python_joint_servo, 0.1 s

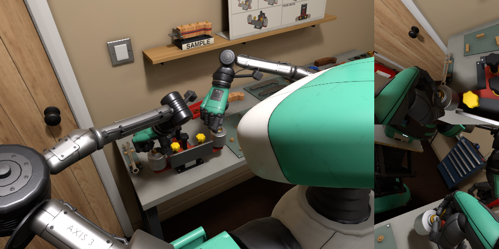R joints 105 38 -87 85 130 -90 -77, 472 -84 134, 1 0 -100, -60 80 0, 4, tips 18 33 106, 18 61 108, 7 43 74, -10 40 66, -21 39 59. L joints 134 41 -113 121 78 -90 109, 478 137 133, 0 -1 -100, -83 -55 0, 4, tips 17 -33 106, 18 -61 108, 6 -43 74, -10 -41 65, -22 -39 60. Torso joints 218. Base. Camera -24 263 627, 71 -34 -62, -46 -88 -5
right.servo_j([1.836, 0.662, -1.511, 1.477, 2.274, -1.563, -1.348])
right.gripper.move(0.004)
right.move_thumb(0.018, 0.033, 0.106)
right.move_index(0.018, 0.061, 0.108)
right.move_middle(0.007, 0.043, 0.074)
right.move_ring(-0.010, 0.040, 0.066)
right.move_little(-0.021, 0.039, 0.059)
left.servo_j([2.338, 0.718, -1.972, 2.107, 1.356, -1.567, 1.910])
left.gripper.move(0.004)
left.move_thumb(0.017, -0.033, 0.106)
left.move_index(0.018, -0.061, 0.108)
left.move_middle(0.006, -0.043, 0.074)
left.move_ring(-0.010, -0.041, 0.065)
left.move_little(-0.022, -0.039, 0.060)
torso.move(0.218)
base.move(0.000, 0.000, 0.000)

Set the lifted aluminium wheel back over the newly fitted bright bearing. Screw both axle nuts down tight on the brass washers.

right.servo_j([1.827, 0.615, -1.500, 1.427, 2.274, -1.644, -1.447])
right.gripper.move(0.001)
right.move_thumb(0.018, 0.034, 0.106)
right.move_index(0.019, 0.056, 0.108)
right.move_middle(0.006, 0.043, 0.074)
left.servo_j([2.332, 0.690, -1.966, 2.090, 1.378, -1.609, 1.983])
left.gripper.move(0.001)
left.move_thumb(0.017, -0.034, 0.106)
left.move_index(0.019, -0.056, 0.108)
left.move_ring(-0.010, -0.041, 0.066)
left.move_little(-0.021, -0.039, 0.060)
